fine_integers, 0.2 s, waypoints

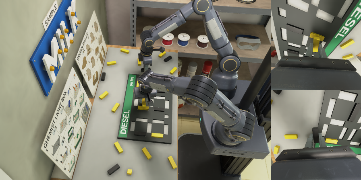R 502 -221 955, 0 -1 -100, -26 97 0, 19. L 493 18 956, 6 -20 -98, 96 27 1, 19. Base. Camera 452 813 2008, 7 -63 -77, -99 -11 1
50205,-22107,95502,4064,-31107,76,1887,49297,1815,95625,17953,23630,-1801,1887,0,0,0

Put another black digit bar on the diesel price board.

49542,-19106,94433,1337,-31330,63,986,45843,-330,94665,20015,22055,-2025,986,2,-1,0
